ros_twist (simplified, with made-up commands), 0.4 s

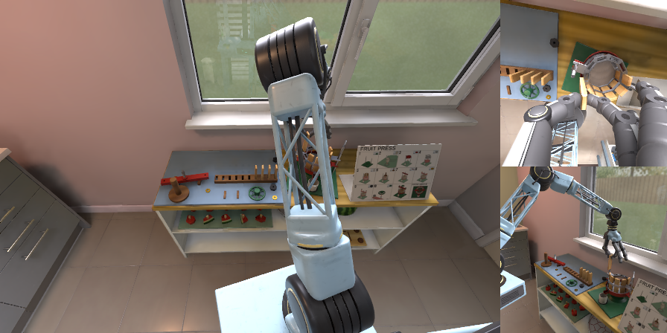R 710 -319 305, -2 -6 -100, -19 -98 6, 4, tips 0 -15 175, 30 99 175, 0 12 177, -30 95 176. Camera 17 180 918, 66 -19 -72, -28 -96 0

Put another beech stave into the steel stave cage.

twist: {linear: {x: -0.005, y: -0.043, z: -0.065}, angular: {x: 0.02, y: 0.00, z: 0.02}}
gripper: {position: 0.000}
thumb: {thumb_x: 0.000, thumb_y: 0.000, thumb_z: 0.000}
index: {index_x: 0.000, index_y: 0.000, index_z: 0.000}
middle: {middle_x: 0.000, middle_y: 0.000, middle_z: 0.000}
ring: {ring_x: 0.000, ring_y: 0.000, ring_z: 0.000}
